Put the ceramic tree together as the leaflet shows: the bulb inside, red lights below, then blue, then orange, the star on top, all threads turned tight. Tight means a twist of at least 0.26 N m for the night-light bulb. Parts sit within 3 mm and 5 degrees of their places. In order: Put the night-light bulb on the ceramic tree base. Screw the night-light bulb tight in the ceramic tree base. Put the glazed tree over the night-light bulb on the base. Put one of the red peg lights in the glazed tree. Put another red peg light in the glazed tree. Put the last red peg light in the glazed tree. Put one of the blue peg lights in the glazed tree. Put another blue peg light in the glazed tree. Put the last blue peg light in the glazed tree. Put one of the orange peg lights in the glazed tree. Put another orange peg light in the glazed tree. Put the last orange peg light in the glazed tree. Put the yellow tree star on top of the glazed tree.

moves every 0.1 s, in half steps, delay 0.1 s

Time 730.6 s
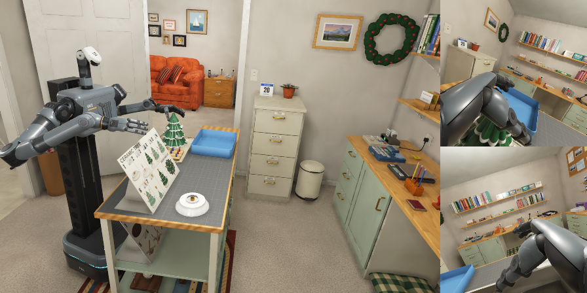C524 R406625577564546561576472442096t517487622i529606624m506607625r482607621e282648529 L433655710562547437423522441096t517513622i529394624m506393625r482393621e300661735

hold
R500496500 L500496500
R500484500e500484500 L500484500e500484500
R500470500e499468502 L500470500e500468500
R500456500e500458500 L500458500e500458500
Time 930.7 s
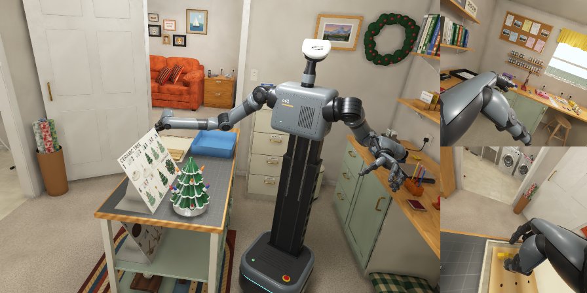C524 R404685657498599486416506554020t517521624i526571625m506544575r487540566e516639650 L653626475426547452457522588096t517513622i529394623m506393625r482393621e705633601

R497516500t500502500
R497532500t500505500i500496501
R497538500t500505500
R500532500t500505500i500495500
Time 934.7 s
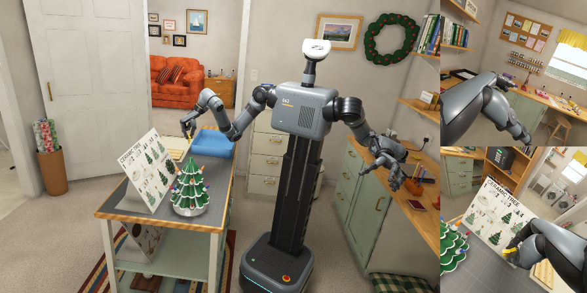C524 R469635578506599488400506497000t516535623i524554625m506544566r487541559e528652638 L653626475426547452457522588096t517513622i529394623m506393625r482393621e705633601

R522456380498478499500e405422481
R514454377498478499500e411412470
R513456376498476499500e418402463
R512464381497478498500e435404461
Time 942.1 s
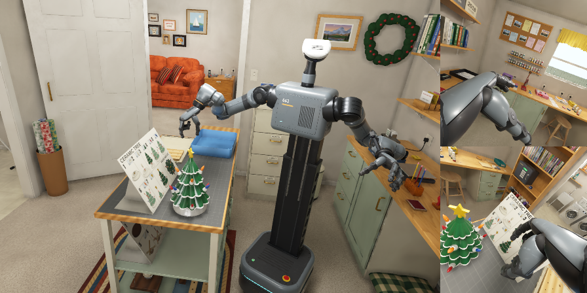C524 R470630573510599490405506470039t517508624i527583625m506544575r487540566e512627661 L653626475426547452457522588096t517513622i529394623m506393625r482393621e705633601

hold
hold
hold
hold
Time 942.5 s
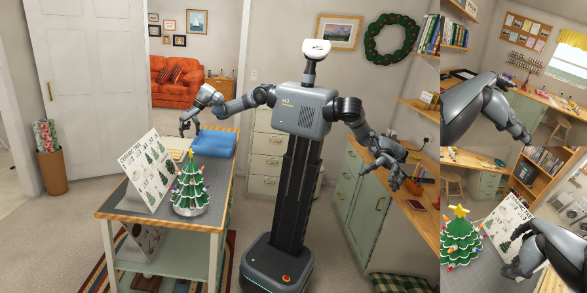C524 R470630573510599490405506470039t517508624i527583625m506544575r487540566e512627661 L653626475426547452457522588096t517513622i529394623m506393625r482393621e705633601

done
